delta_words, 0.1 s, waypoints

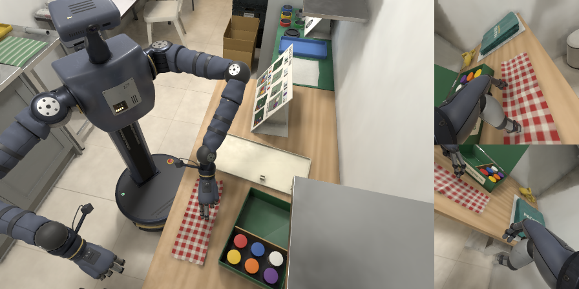R -335 867 166, 0 100 0, 92 -1 -39, 35, tips 15 22 125, 23 72 125, 6 72 126, -10 40 66, -21 39 60. L -50 939 395, 0 100 0, -3 0 100, 90, tips 15 6 124, 23 -99 126, 6 -100 125, -10 -40 66, -21 -39 60. Base. Camera 1002, 0 81 59, 100 0 0

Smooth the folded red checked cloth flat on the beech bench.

R right 0 tipaway 0t500500500i500500500m500500500r500500500l500500500 L left 11 up 2 near 11 cw 9 open 1t500501500i500496499m500499500r500499499l500500500 B500500500
